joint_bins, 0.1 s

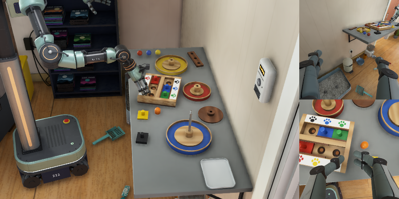R joints 1 51 86 41 -61 107, 523 -562 97, 45 -16 -88, -30 -95 2, 22, tips 0 -20 146, 12 19 147, -12 19 147. L joints -8 44 85 119 -52 -4, 516 335 138, 61 -72 -34, -78 -62 -8, 126, tips 0 75 145, 12 -74 147, -12 -74 147. Torso joints 824. Base. Camera 54 -1945 1213, 26 73 -63, 94 -33 0

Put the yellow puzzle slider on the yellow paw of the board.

121 137 121 146 140 116 44 128 128 128 128 128 128 128 128 128 128 128 128 128 128 128 255 128 128 128 128 128 128 128 128 128 128 128 128 128
